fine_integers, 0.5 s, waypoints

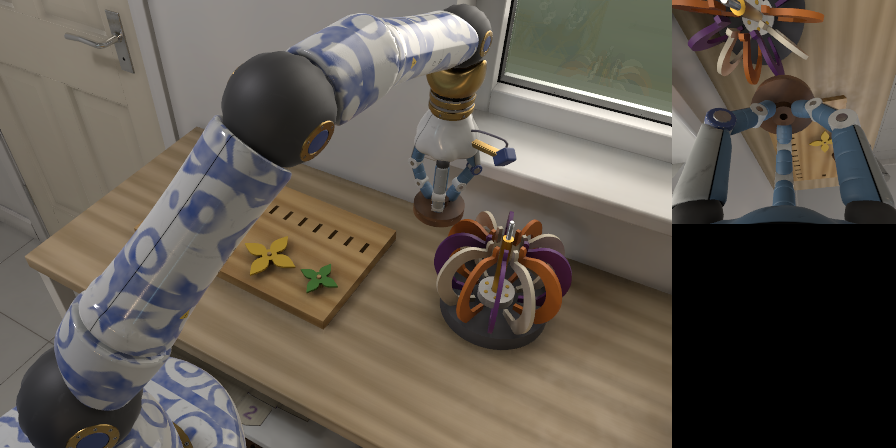R 589 -145 222, 0 1 -100, -74 67 0, 19, tips 0 -18 146, 16 9 146, -14 9 146. Base. Camera -85 -388 816, 62 39 -68, 52 -86 -2
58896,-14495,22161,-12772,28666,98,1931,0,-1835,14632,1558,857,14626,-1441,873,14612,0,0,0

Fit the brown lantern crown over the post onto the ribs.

61137,-24728,24652,-9981,29772,76,461,0,-281,13904,-348,-331,13425,497,-227,13432,-5,16,2
